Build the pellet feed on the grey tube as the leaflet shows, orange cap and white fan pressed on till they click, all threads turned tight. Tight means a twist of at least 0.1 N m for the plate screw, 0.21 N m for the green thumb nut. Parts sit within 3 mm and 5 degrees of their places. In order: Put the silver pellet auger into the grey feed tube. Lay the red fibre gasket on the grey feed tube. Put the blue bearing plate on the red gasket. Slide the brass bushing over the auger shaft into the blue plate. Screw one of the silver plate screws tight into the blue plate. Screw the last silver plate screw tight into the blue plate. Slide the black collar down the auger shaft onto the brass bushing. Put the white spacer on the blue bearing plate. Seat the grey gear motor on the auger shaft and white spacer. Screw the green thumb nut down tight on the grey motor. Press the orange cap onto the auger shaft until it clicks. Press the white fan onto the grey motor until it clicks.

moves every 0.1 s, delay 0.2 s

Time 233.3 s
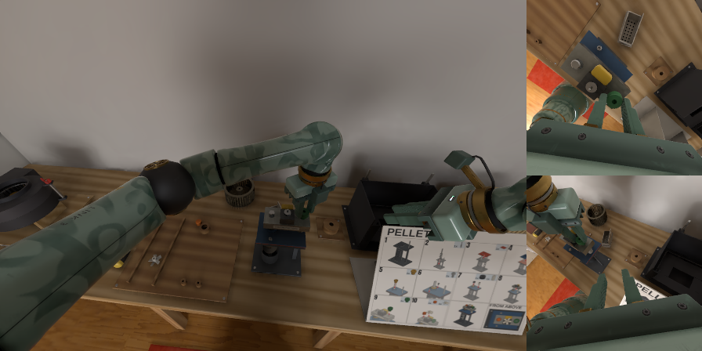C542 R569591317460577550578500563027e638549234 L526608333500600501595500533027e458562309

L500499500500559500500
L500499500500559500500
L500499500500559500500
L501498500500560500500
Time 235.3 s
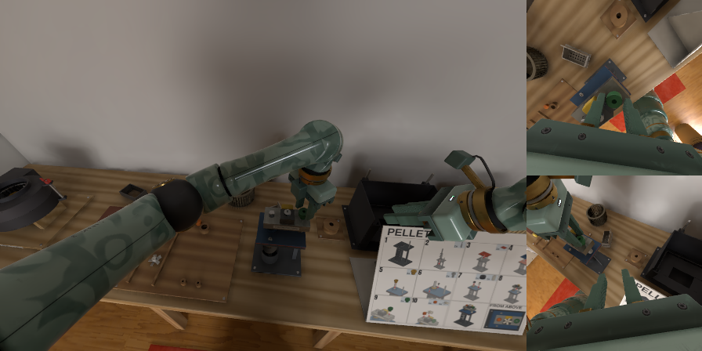C542 R569591317460577550578500563027e638549234 L526608333500600501558501419033e461568306

L499500500501441500500
L499499500500440500500
L499499499500440500500
L500499499500441500500
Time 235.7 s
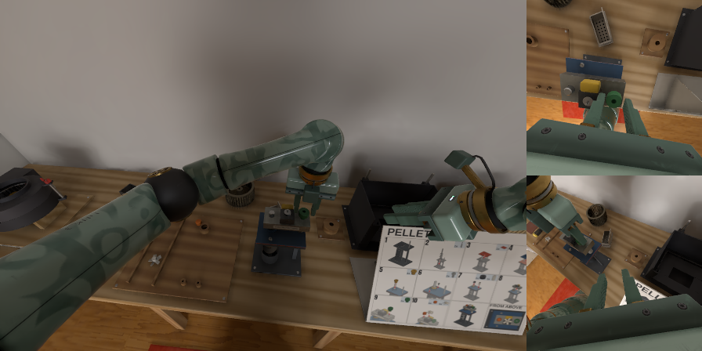C542 R569591317460577550578500563027e638549234 L526607333499600501600501492033e459564308

L500499499501441500500
L499499500501441500500e498491503
L499499500500441500500
L500499500500440500500
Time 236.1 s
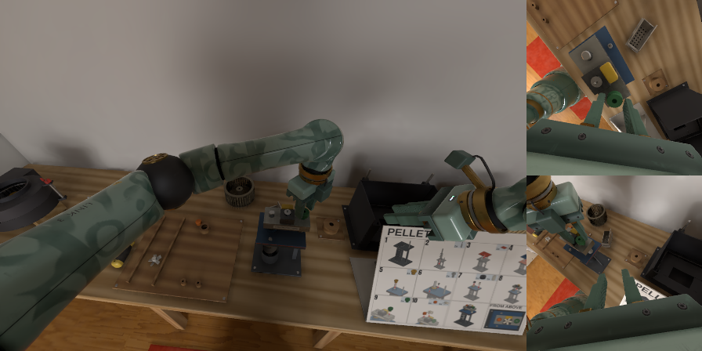C542 R569591317460577550578500563027e638549234 L526607333499600501569500572033e458558310

L500500500501440500500
L500500499501441500500
L499499499500441500500
L499499499500440500500
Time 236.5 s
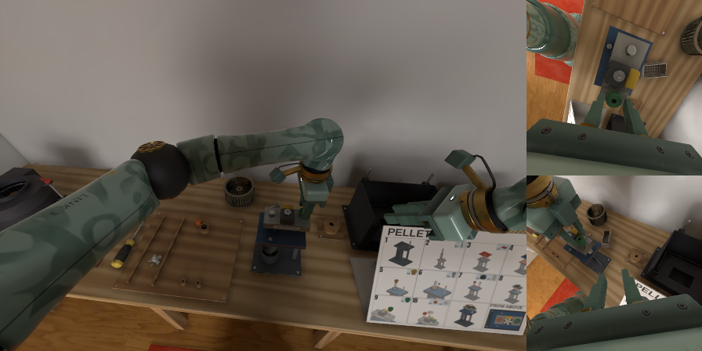C542 R569591317460577550578500563027e638549234 L526607333499600500488500599033e458553311

L499499500501441500500
L500499500501441500500
L500500500501441500500
L500500499500441500500
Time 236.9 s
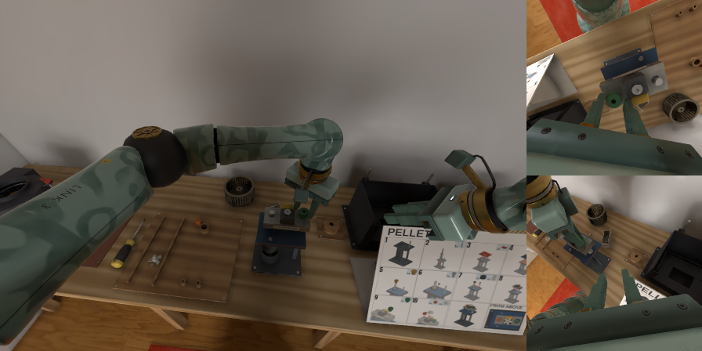C542 R569591317460577550578500563027e638549234 L526607333499600500416499555033e458547312

L499500499501441499500
L499500500501445500500e501491500
L499500500500465500500
hold
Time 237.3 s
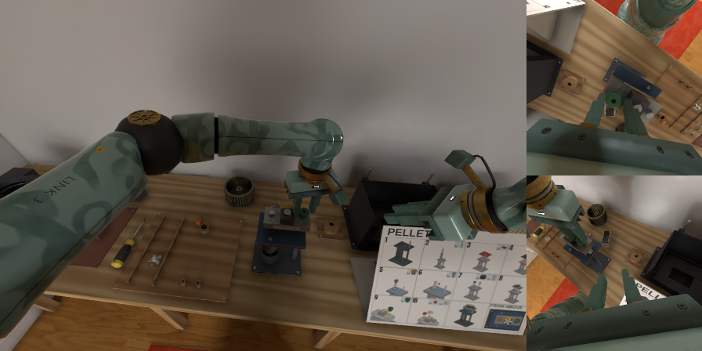C542 R569591317460577550578500563027e638549234 L526607333500600500405500470033e458541312

L500500499500498500500
hold
hold
L500499500500500500486
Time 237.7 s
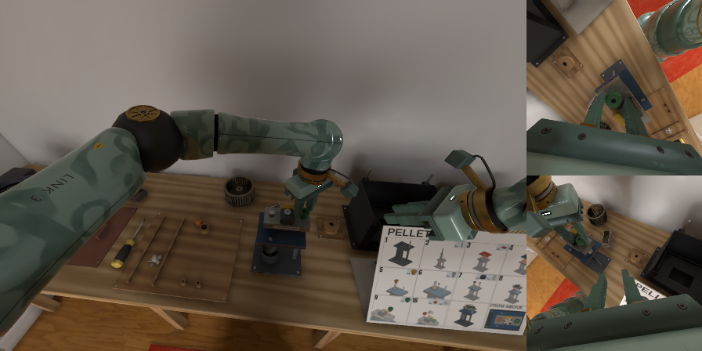C542 R569591317460577550578500563027e638549234 L526607332500600500418500442033e458540312

hold
hold
hold
L499499499500504500500
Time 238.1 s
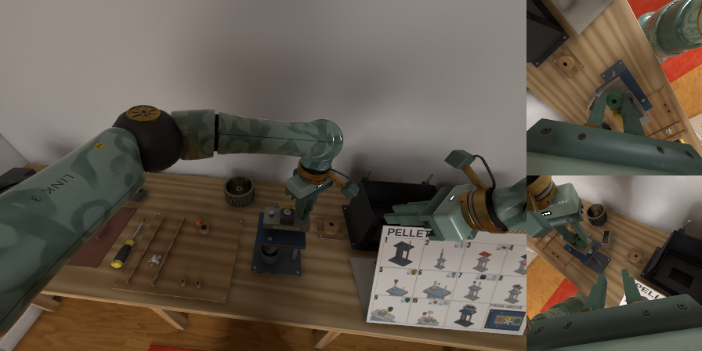C542 R569591317460577550578500563027e637549233 L526607333500600500418500442027e458540312

L499499499500525500490
L499499499500547500500
L499499499499557500500
L499499499499560500500
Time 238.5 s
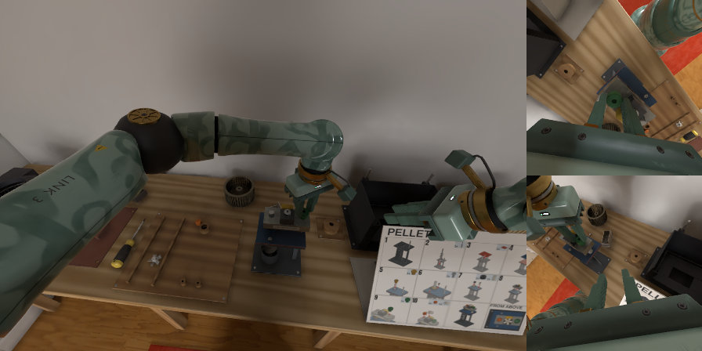C542 R569591317460577550578500563027e637549233 L526607333500600500407500464027e458541312

L499499499499560500500
L499499499499560500500
L499499499499560500500
L499499499499559500500
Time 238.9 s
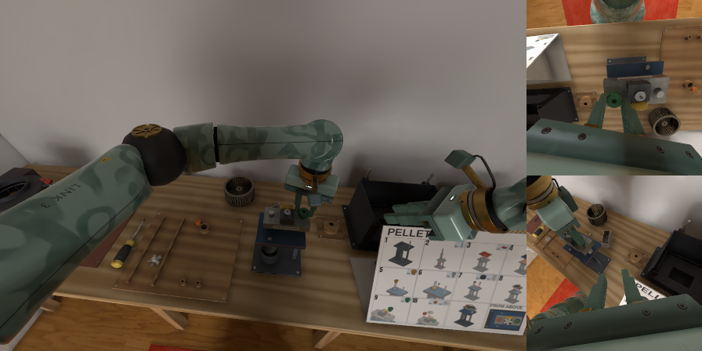C542 R569591317460577550578500563027e637549233 L526607333499600500412499548027e457547312

L499499499499559500500
L499499499499559500500
L499499499498560500500
L499499499498560500500
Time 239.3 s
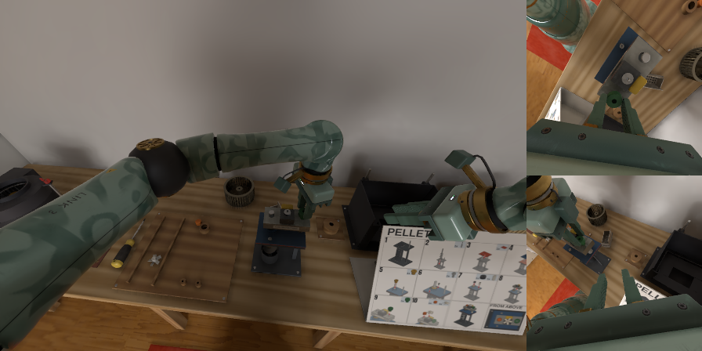C542 R569591317460577550578500563027e637549234 L526608333499600501480499598027e457553311

L499499499499559500500
L499499500499559501500
L499499500499559501500
L499499500499560501500
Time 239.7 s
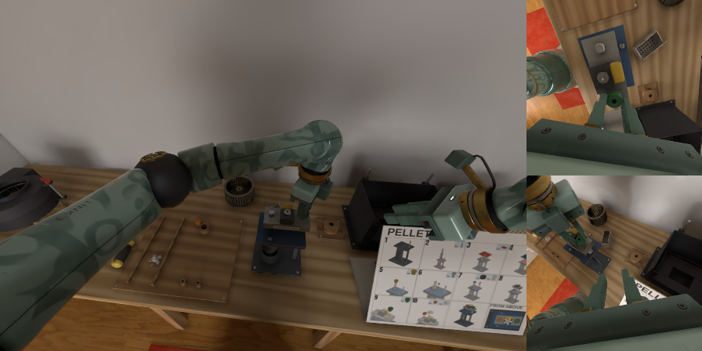C542 R569591317460577550578500563027e637549234 L526608333500600501563499577027e458558310

L499499500499560501500
L500499500500559501500
L500499500500559500500
L500499500500559500500
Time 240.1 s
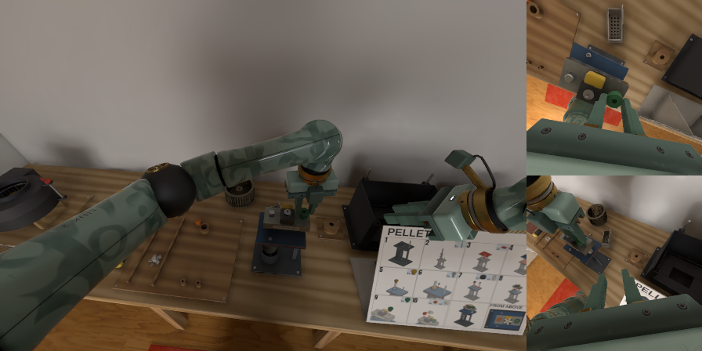C542 R569591317460577550578500563027e638549234 L526608332500600500600500501027e459563308

L500499500500559500500e505512494
L500499500500559500500
L501498500500560500500
L501498500500556500500
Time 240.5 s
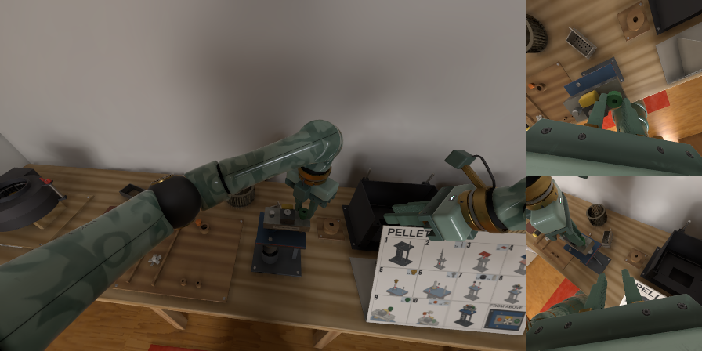C542 R569591317460577550578500563027e638549234 L526608333500600500565500424027e460568306

L501498500500535500500
L501498500500513499500
hold
hold
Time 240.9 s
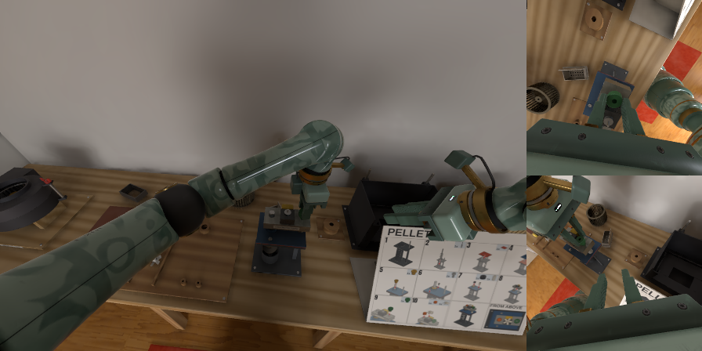C542 R569591317460577550578500563027e638549234 L526608333499600500506500400027e462571304

L501498500500499500510
L501498500500499500506
hold
L500500499
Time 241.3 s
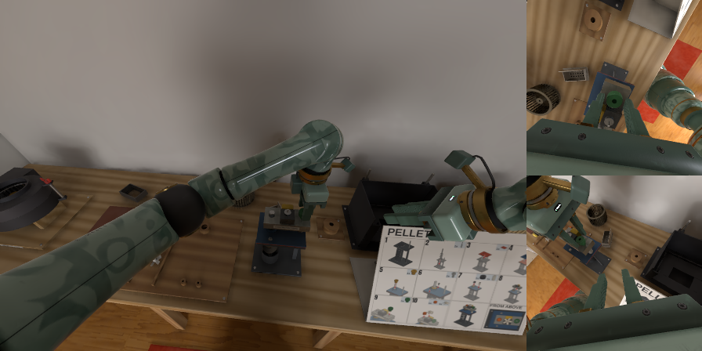C542 R569591317460577550578500563027e638549234 L526608333500600500505500400037e462571304

L499500499500496500500
L499499499500476500500
L500499500500454500500e497494503
L500499500501443500500
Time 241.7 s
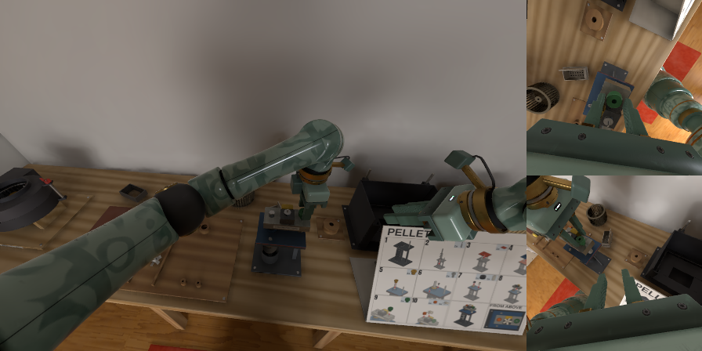C542 R569591317460577550578500563027e638549234 L526608333500600500512500401033e462571305

L499498499501440500500
L499498499500440499500
L500499500500441499500
L500500500500441500500
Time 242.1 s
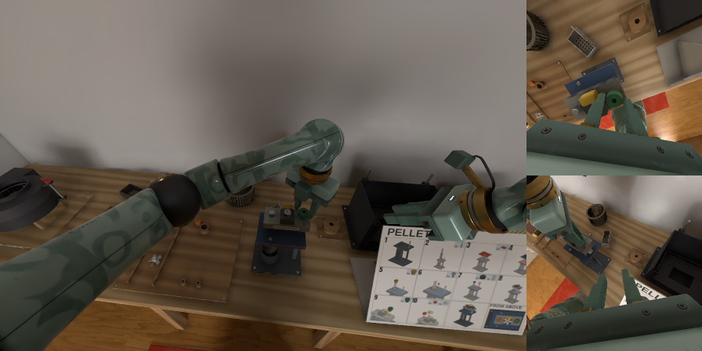C542 R569591317460577550578500563027e638549234 L526607333500600501582501442033e460567307

L499500499500441500500e498491504
L499499499501441500500
L499499499501440500500
L500499500500441500500
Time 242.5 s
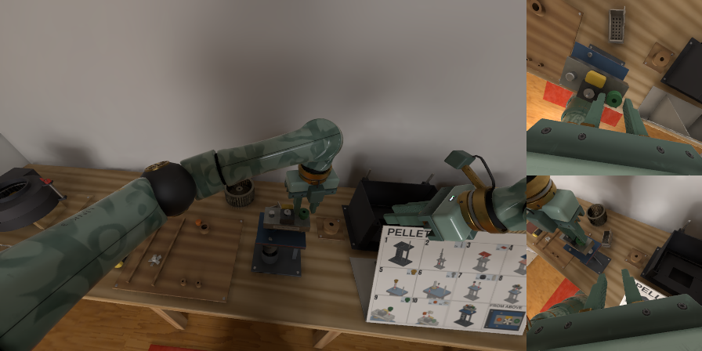C542 R569591317460577550578500563027e638549234 L526607333500600500597500526033e459562309

L500500500500441500500
L499500500500441500500
L499499500500440500500
L499499499500440500500e500490502
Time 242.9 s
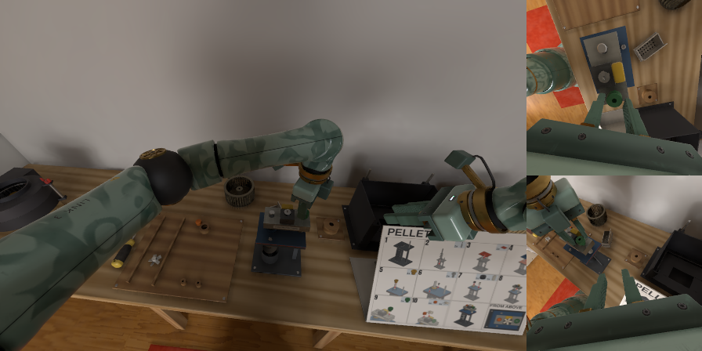C542 R569591317460577550578500563027e638549234 L526607333499600501542500591033e458557310

L500499499500441500500
L500499500501441500500
L500500500501441500500
L499499499500441500500
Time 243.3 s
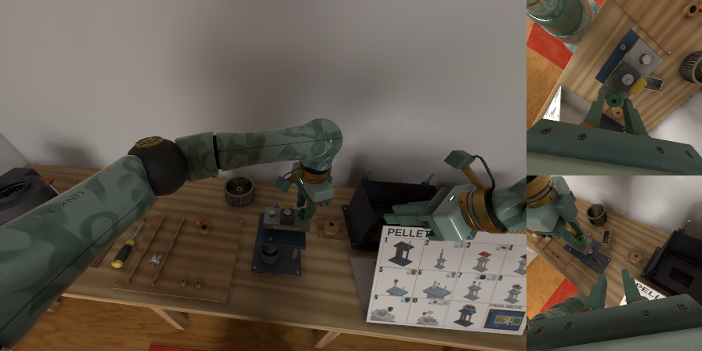C542 R569591317460577550578500563027e638549234 L526607333500600500457500590033e457552311

L499499499500441500500
L499500500500441500500
L500501500501440500500
L500500500501440500500
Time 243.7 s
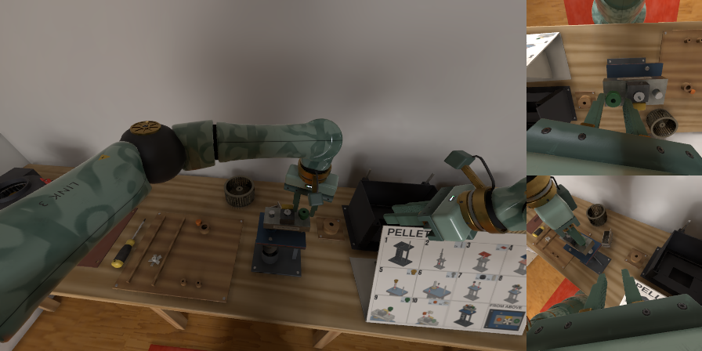C542 R569591317460577550578500563027e638549234 L526607333500600500403500525033e457546312

L500500499500445500500
L500500499500465500500
hold
hold
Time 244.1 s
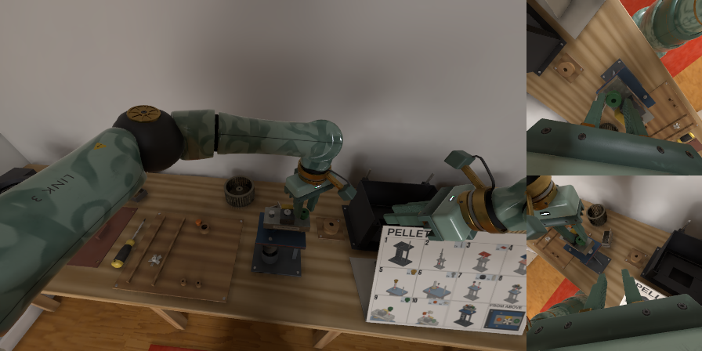C542 R569591317460577550578500563027e638549234 L526608333500600500416500446033e458540312

hold
L499500500
hold
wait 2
L500500499500500500487
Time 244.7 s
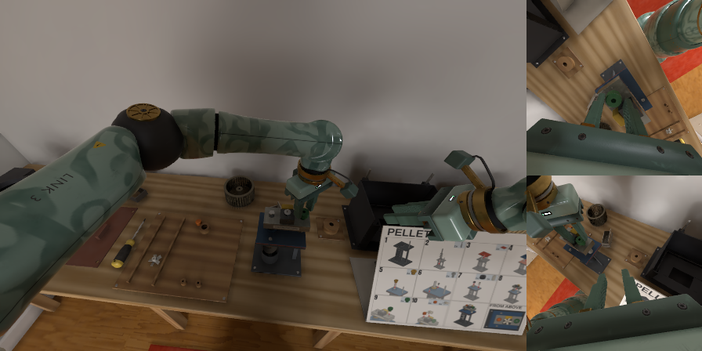C542 R569591317460577550578500563027e638549234 L526608333500600500418500443033e458539312

hold
L499500499500500500500
hold
L499500499500513500500
L499500499500536500490
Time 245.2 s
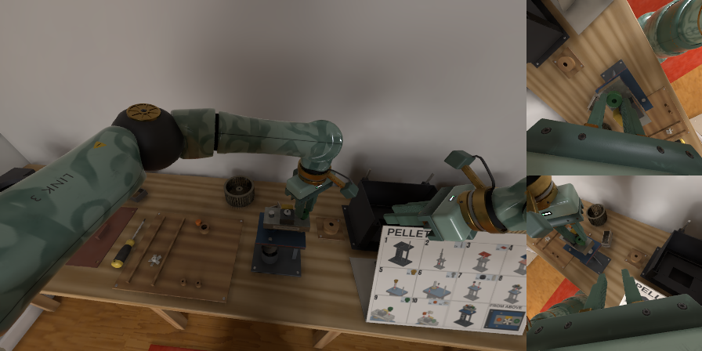C542 R569591317460577550578500563027e637549234 L526608333500600500418500442027e458539312

L499500499499553500500
L499500499499559500500
L499500499499560500500
L499500499499559500500
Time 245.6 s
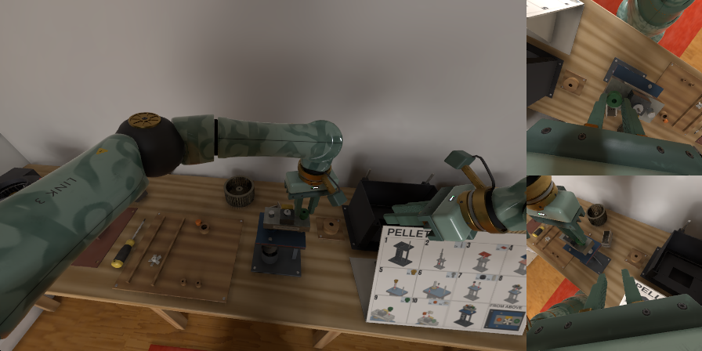C542 R569591317460577550578500563027e637549234 L526608333500600500400500495026e458542312

L499500499499559500500
L499500499499560500500
L499500499499560500500
L499500499499559500500
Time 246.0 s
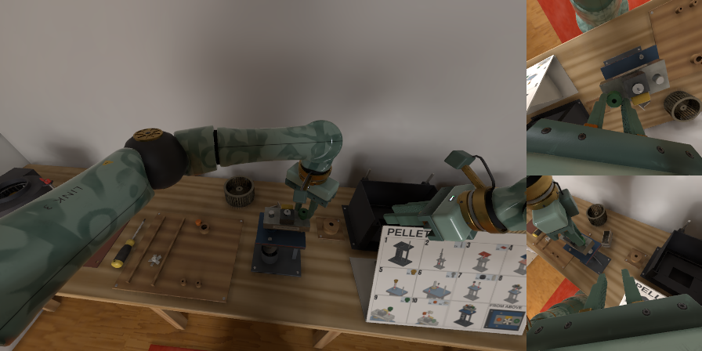C542 R569591317460577550578500563027e637549234 L526608333500600500432499574026e457549311

L499500499499559500500
L499499499499559500500
L499499499498559501500
L499499499499560501500
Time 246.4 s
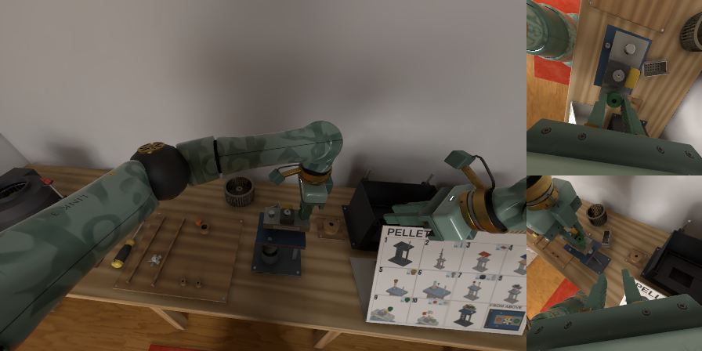C542 R569591317460577550578500563027e637549234 L526608333500600501513499599026e457554311

L499499500499559501500
L499499500499559500500
L499499500499560501500
L499499500500560501500e504513495
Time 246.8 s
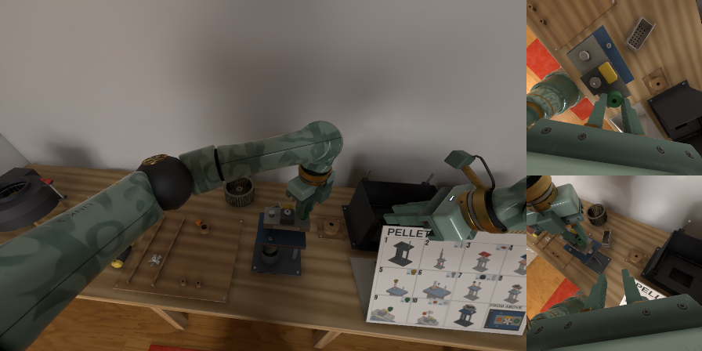C542 R569591317460577550578500563027e638549234 L526608333500600501585500553026e458559310

L500499500500560501500
L500499500500559501500
L500499500500559500500
L500499500500560500500
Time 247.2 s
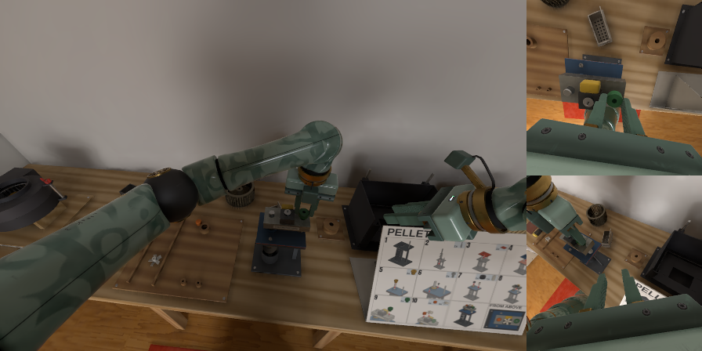C542 R569591317460577550578500563027e638549234 L526608333500600500595500469026e459565308

L501499500500561500500
L500499500500561500500
L500499499500547500500
L500499499500525500500
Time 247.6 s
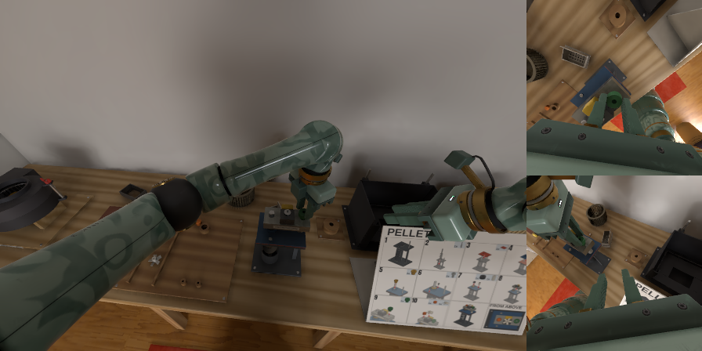C542 R569591317460577550578500563027e638549234 L526608333500600500538500407027e461569306

hold
L501500500500502500500
hold
hold
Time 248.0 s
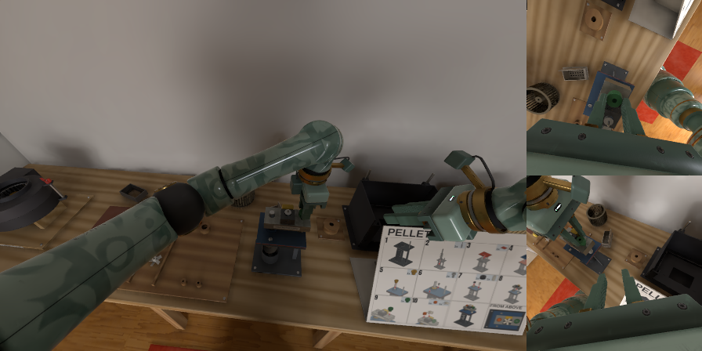C542 R569591317460577550578500563027e638549234 L526608333500600500507500400027e462570305

L501499500500511499500e502506497
L501499500500521499500
L502499500500525500500
L502500499500524500500
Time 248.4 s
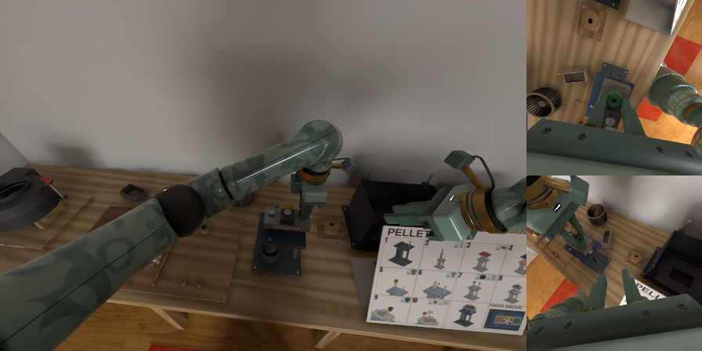C542 R569591317460577550578500563027e638549234 L526608333500600500496500400027e462571304

L501500499500516500500
hold
hold
hold
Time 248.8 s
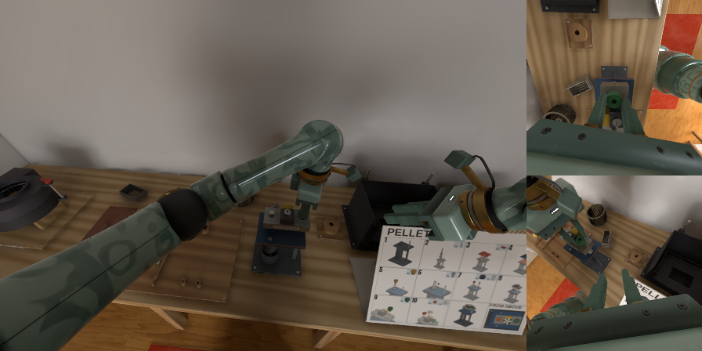C542 R569591317460577550578500563027e638549234 L526608333500600500470500405026e463573303

hold
L500500500
hold
hold
L500500500500501500511
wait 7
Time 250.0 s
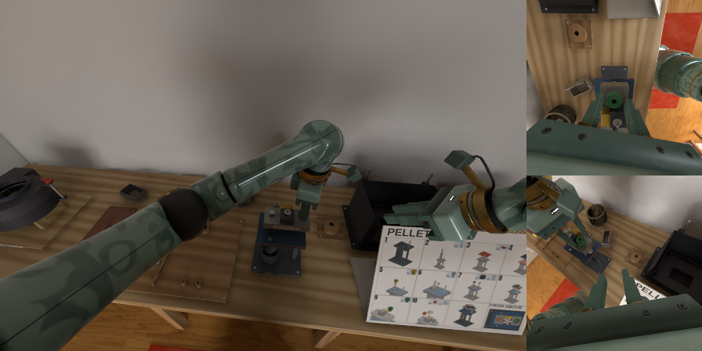C542 R569591317460577550578500563027e638549234 L526608333500600500469500405037e463573303

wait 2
L499493500
L499486500500499499500
L495480501500492498500
L489478502499484496500
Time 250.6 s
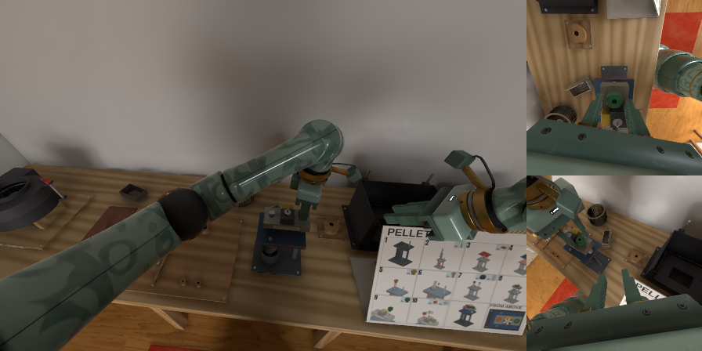C542 R569591317460577550578500563027e638549234 L526607333500600500469500405037e463572304

L475483506499474492500
L462491509499466490500
L453500512500462489500
L451507514502461489500e443522492
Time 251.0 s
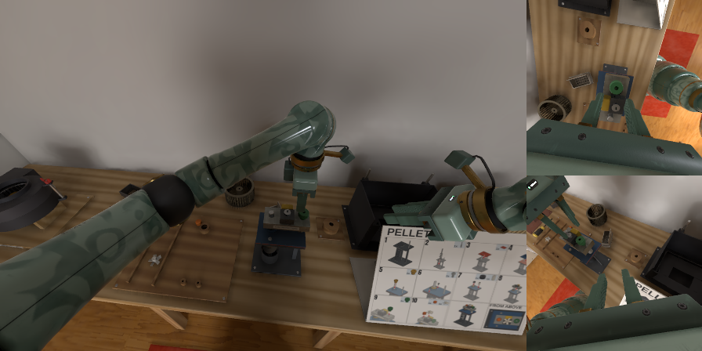C542 R569591317460577550578500563027e637549234 L521599334506600501491501400037e454568308

L450513514503461490500e446526485
L451516514504463491500e450525480
L451519516506464492500e455523476
L452522516507465493500e461522473
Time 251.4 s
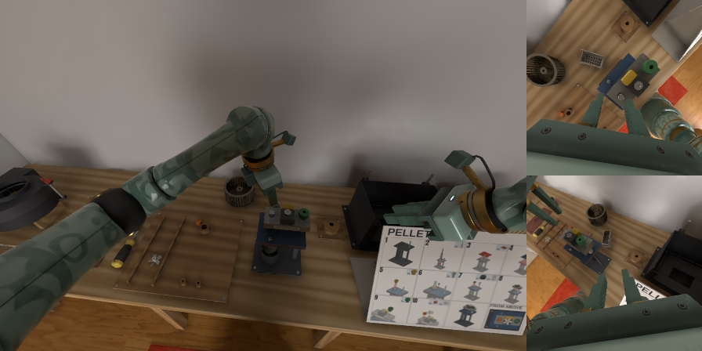C542 R569591317460577550578500563027e638549234 L501601340520597511546501411037e430576305

L453525515507466494500e466521471
L454528515508467495500e471520471
L455530516508468497500e477518472
L456532516508469498500
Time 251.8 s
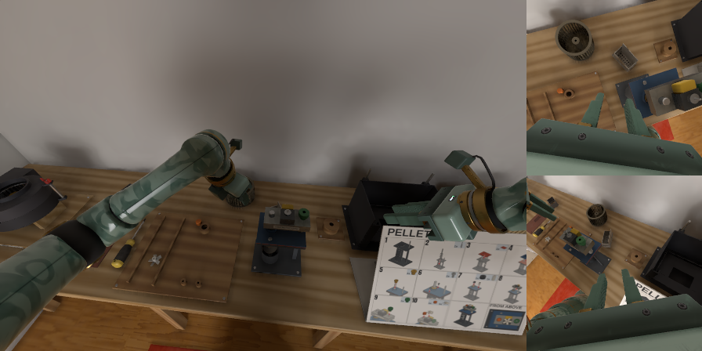C542 R569591317460577550578500563027e638549234 L480611346519593531585500447037e412586293

L458534515509469499500
L459536515509470500500
L462538515508472501500
L464540515508473502500
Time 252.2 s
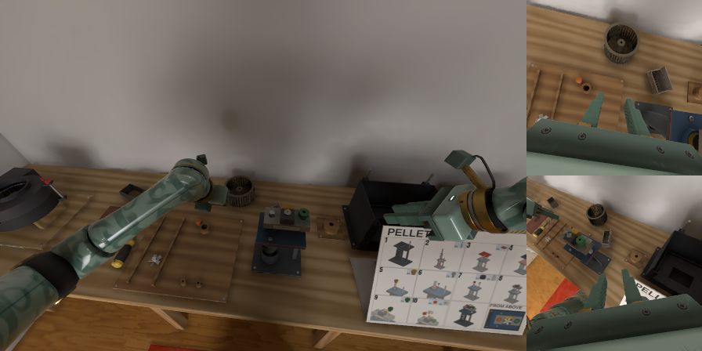C542 R569591317460577550578500563027e638549234 L460624353504588548600500492037e404593282

L467542515507475502500
L470543515506477502500
L475543514505480503500
L481540513505484503500
